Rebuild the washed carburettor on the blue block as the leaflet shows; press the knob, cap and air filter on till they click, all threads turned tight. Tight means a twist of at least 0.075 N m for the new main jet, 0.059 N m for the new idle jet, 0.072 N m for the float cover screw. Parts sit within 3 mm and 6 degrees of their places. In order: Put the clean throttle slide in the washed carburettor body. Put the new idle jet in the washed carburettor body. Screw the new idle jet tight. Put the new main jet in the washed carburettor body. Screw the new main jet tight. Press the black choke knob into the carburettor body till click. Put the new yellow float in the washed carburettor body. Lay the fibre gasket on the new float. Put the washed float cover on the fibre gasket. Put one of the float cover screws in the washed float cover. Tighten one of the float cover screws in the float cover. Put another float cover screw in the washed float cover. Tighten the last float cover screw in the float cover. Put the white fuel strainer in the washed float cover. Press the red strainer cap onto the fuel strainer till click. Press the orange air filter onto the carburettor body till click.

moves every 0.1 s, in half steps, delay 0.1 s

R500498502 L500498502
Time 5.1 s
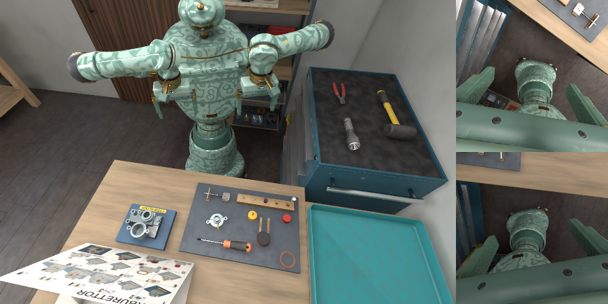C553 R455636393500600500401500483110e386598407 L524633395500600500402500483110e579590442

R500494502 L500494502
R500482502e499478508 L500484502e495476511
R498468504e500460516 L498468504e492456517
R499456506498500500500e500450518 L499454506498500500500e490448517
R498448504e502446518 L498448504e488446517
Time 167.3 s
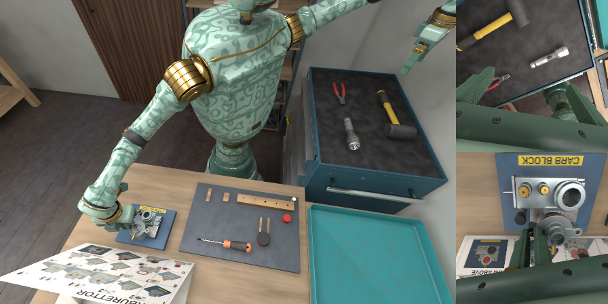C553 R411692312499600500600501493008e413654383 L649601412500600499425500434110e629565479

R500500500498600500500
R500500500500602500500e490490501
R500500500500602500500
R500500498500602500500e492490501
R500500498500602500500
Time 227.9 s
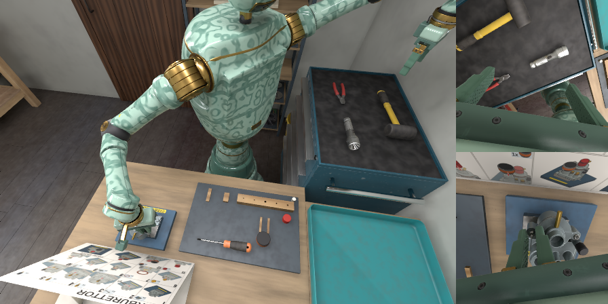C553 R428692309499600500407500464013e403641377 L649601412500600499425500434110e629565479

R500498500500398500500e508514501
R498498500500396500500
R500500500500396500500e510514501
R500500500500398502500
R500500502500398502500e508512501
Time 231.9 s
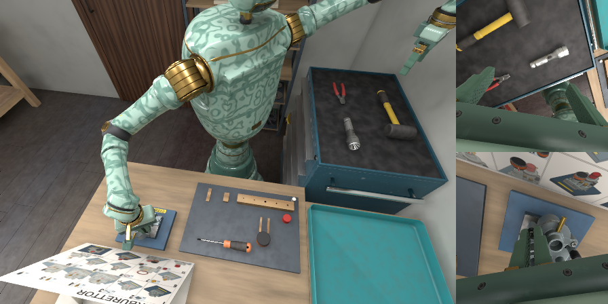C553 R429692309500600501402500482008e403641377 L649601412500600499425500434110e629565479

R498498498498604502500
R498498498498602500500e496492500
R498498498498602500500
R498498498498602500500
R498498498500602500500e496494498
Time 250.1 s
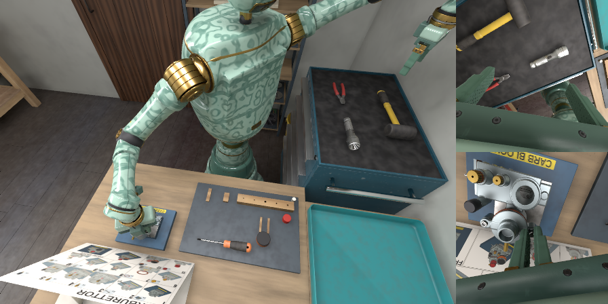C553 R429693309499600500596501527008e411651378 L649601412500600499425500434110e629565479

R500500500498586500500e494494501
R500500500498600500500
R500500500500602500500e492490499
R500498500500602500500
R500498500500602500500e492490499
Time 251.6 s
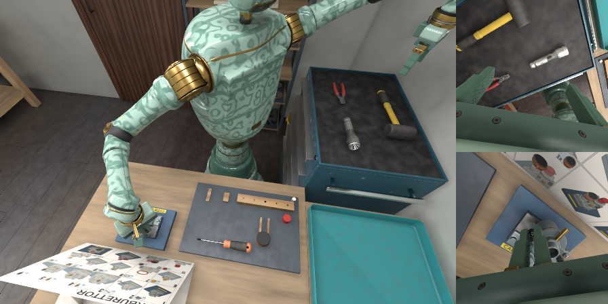C553 R429693309499600500413500451008e404642377 L649601412500600499425500434110e629565479

R500498500498602500500e494490499
R500498500498602500500
R500498500500604500500e494492499
R500498500500604500500
R500498500500602500500
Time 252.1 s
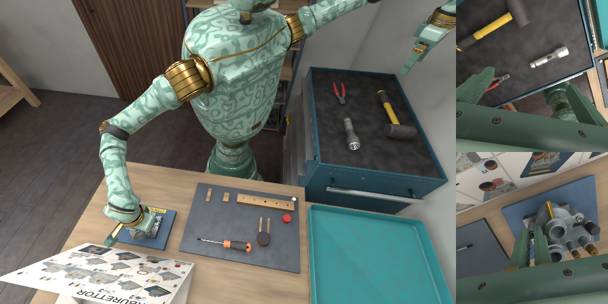C553 R429693309499600500411499546008e402638376 L649601412500600499425500434110e629565479

R500498500500602500500e496492500
R500498500498602500500
R500498500498592500500
R500498500500554500500
R500498500500518500500
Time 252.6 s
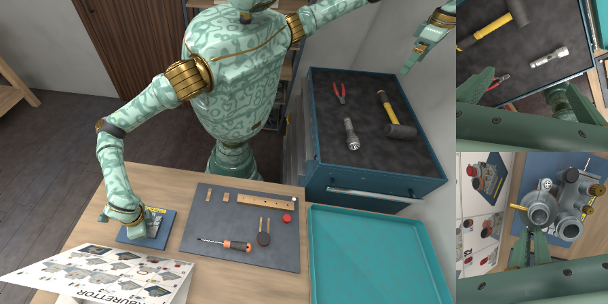C553 R429693309499600500474499596008e401636376 L649601412500600499425500434110e629565479

hold
hold
R500498500500498500510
R500498500500500500505
hold
hold
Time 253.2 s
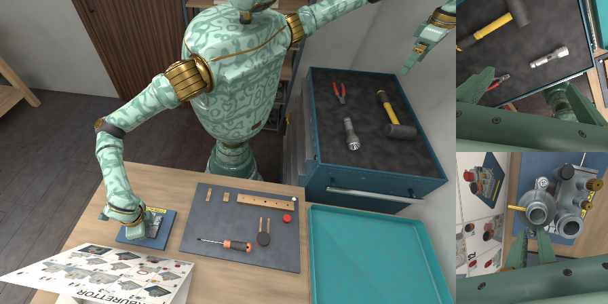C553 R429693309499600500475499597013e400635376 L649601412500600499425500434110e629565479

R500500500500488500500
R500500500500450500500e505512506
R500500502500414500500
R500500502500400500500
R500498500500398500500e506512503
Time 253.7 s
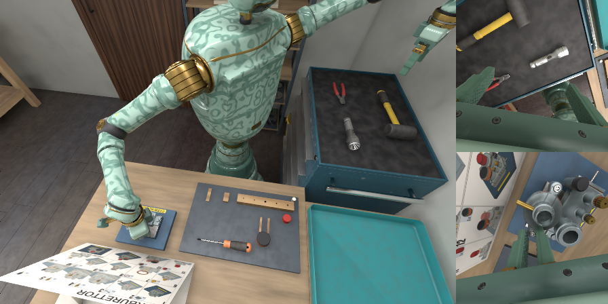C553 R429693309499600500435499576013e401637377 L649601412500600499425500434110e629565479

R500498500500398500500
R500500500502398500500e508512501
R498500500502398500500
R500500500500398500500
R500500500500396500500e506512503
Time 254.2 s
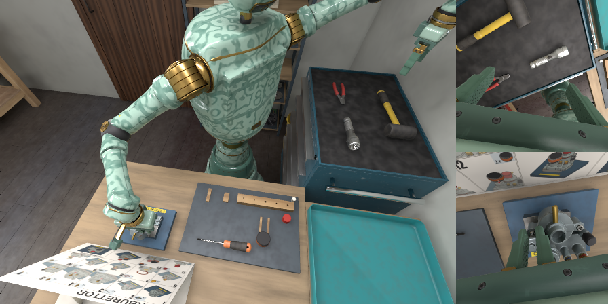C553 R429693309499600500401499487013e403640377 L649601412500600499425500434110e629565479

R500500502500396500500
R500500502500398500500e508512503
R500498500500398500500
R500500500500398500500e508512501
R498500500500398500500
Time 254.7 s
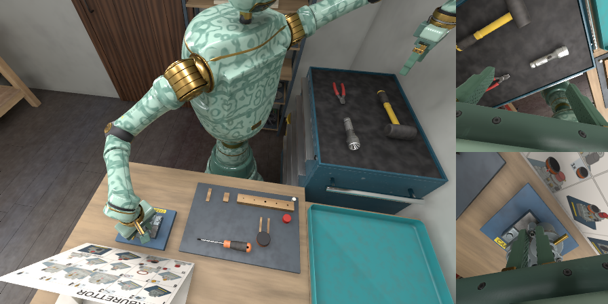C553 R429693309500600500457500410013e405644378 L649601412500600499425500434110e629565479

R500500500500398500500e508512501
R500498500500396502500
R500498500500398500500e510514501
R500500500500398500500
R500500502500398500500
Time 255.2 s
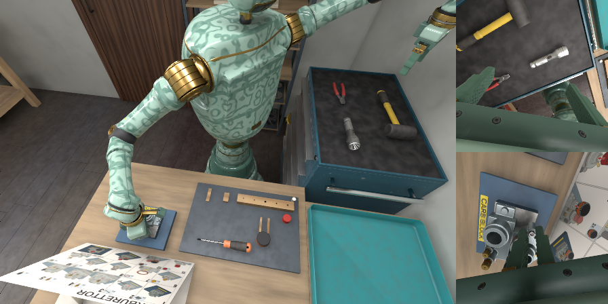C553 R429693309499600500551501414013e408647378 L649601412500600499425500434110e629565479

R500500502500398500500e510512503
R500500500500398500500
R500500500500398500500e512514501
R500500500500396500500
R500500500500406500500e510512501
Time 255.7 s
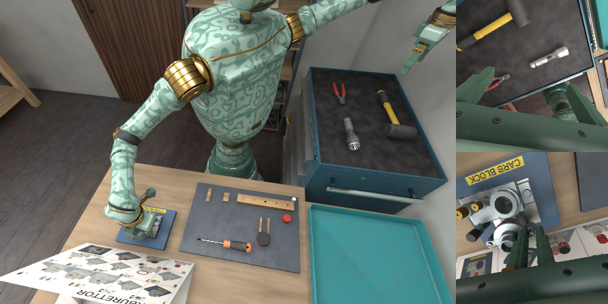C553 R429693309499600500600501496013e410650378 L649601412500600499425500434110e629565479

R500500500500446500500
hold
hold
R500498502500500500487
hold
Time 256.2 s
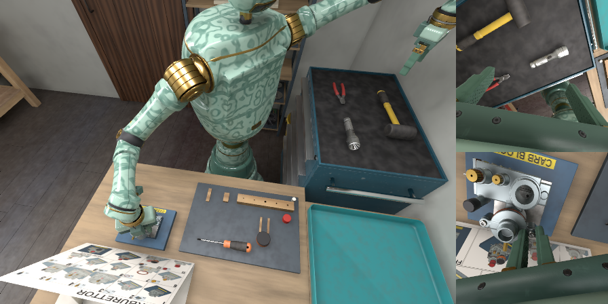C553 R429693309499600500595501530011e411651378 L649601412500600499425500434110e629565479

hold
hold
R500500502500512500500
R500498502500550500500
R500498502500586500500e492492499
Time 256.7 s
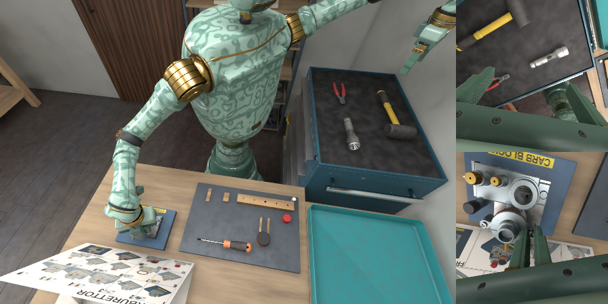C553 R429693309499600500599501514008e410650378 L649601412500600499425500434110e629565479

R500498500500600500500
R500498500500602500500
R500498500500602500500e492490501
R500498500500602500500
R500498500500602500500
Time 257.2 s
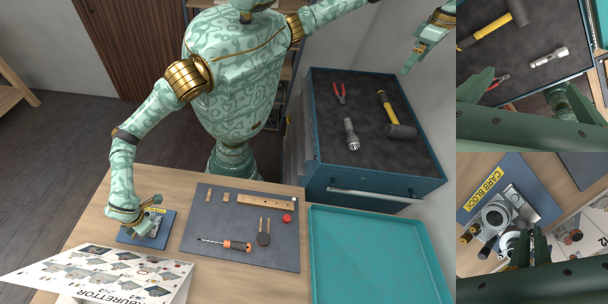C553 R429693309499600500567501426008e408647378 L649601412500600499425500434110e629565479

R500498500498604500500e492490501
R500498500498604500500
R500498500500602500500e492490499
R500498500500602500500
R500498500500602500500e492490499
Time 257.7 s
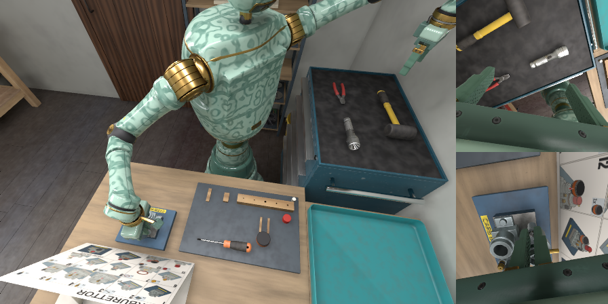C553 R429693309499600500474500403008e405644378 L649601412500600499425500434110e629565479

R500498500500602500500
R500498500500604500500
R500498500500604500500e494492499
R500498500500602500500
R500498500498602500500
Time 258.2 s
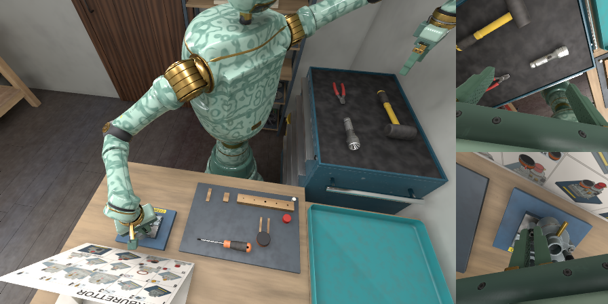C553 R429693309499600501405499469008e403641377 L649601412500600499425500434110e629565479

R500498500498602500500e496492500
R500498500500602500500
R500498500500602500500
R500498500500604500500e494490499
R500498500500604500500
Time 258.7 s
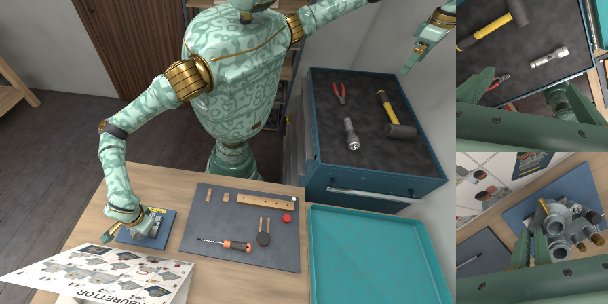C553 R429693309499600500429499570008e402638377 L649601412500600499425500434110e629565479

R500498500500602500500e496492498
R500498500500592500500
R500498500500554500500
R500498500500518500500
hold
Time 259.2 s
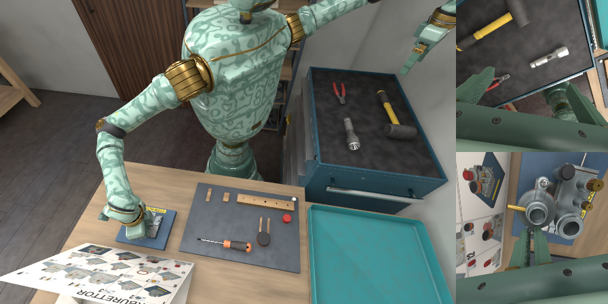C553 R429693309500600500475500597008e401636376 L649601412500600499425500434110e629565479

hold
R500498500500498500510
R500498500500498500505
R498500500500490502500
R498500500500452502500
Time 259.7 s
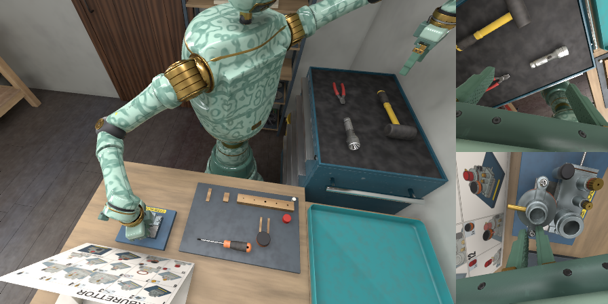C553 R429693309499600500472499596013e401636376 L649601412500600499425500434110e629565479

R500500500500414500500e507514505
R500500502500400498500
R500498502500398500500
R500500500500396500500e506510501
R500500500500398500500
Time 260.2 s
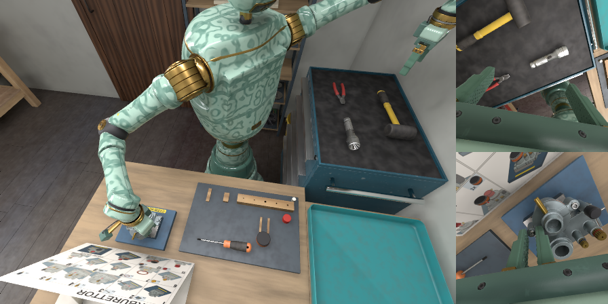C553 R429693309499600500407500535013e402639377 L649601412500600499425500434110e629565479

R500500500500398500500e508512501
R500500500500398502500
R498500502500398502500e506512501
R498498502500396500500
R500498500502398500500e508512501
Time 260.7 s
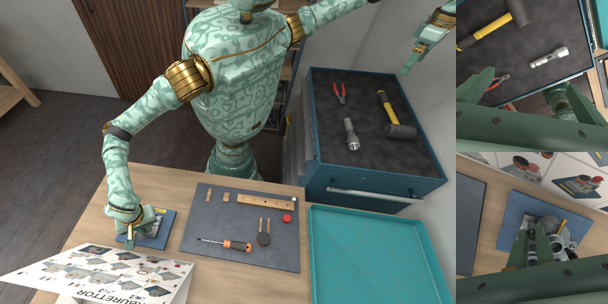C553 R429693309499600500419499441013e404642378 L649601412500600499425500434110e629566479

R500500500500398500500
R500502500500398500500
R500500500500398500500e508512501
R500500500500398500500
R500500500500398500500e508512501
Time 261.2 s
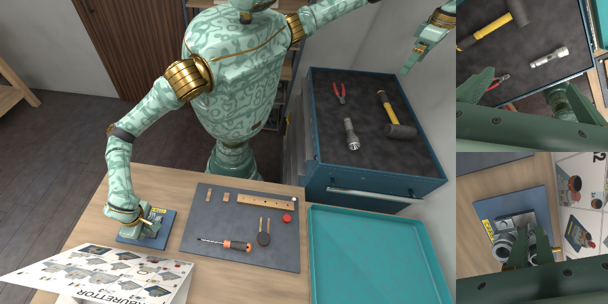C553 R429693309500600500504500400013e406645378 L649601412500600499425500434110e629565479

R500500502500396502500
R500500502500396500500e510512503
R500500500500398500500
R500500500500398500500e510514501
R500500502500398500500
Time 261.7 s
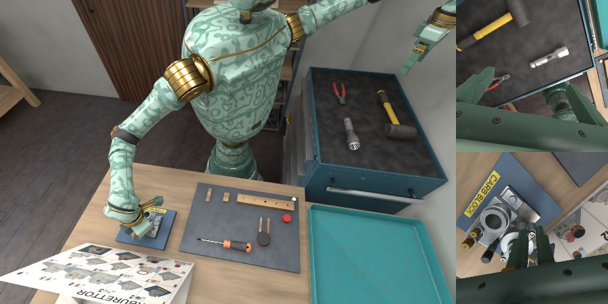C553 R428693309499600500586501449013e409648378 L649601412500600499425500434110e629565479

R500500502500398500500e510512501
R500500502500396500500
R500500500500406500500e510510499
R500500500500446500500
R500500500500484500500
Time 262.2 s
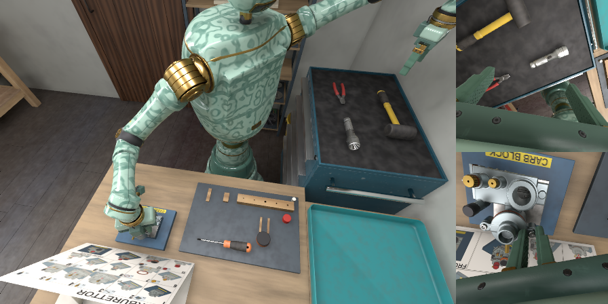C553 R429693309499600500596501529013e411651379 L649601412500600499425500434110e629565479

hold
R498500502500500500487
hold
R500500500
hold
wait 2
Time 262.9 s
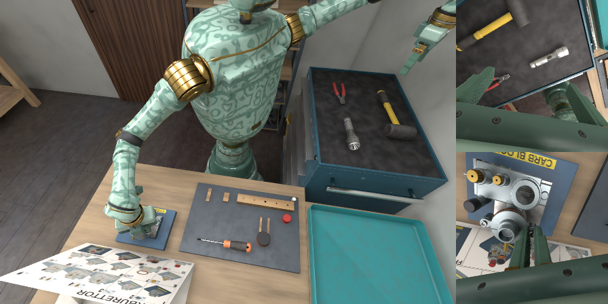C553 R429693309499600500595501530008e411651379 L649601412500600499425500434110e629565479

R500500500500540500500
R500500500500580500500e494492499
R500500500500594500500
R500500500500594500500e492492499
R500500500500594500500
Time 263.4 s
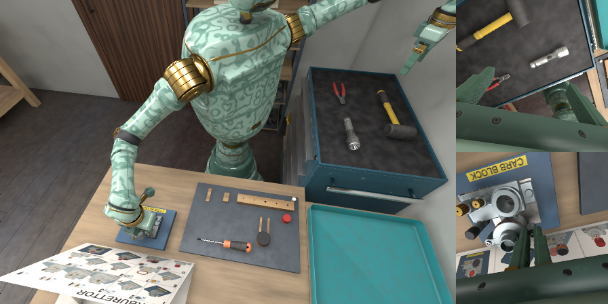C553 R429693309499600500594501465008e409649378 L649601412500600499425500434110e629565479

R500500500500588500500
R500500500500566500500e496494500
R500500500500542500500
R500500500500532500500
R500500500500532500500
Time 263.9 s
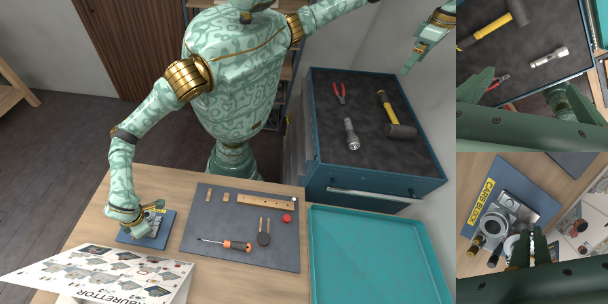C553 R429693309499600500559500419008e407647378 L649601412500600499425500434110e629565479

R500500500500532500500
R500498500500534500500e500500500
R500498500500556500500
R500498500500578500500
R498498500500564500500
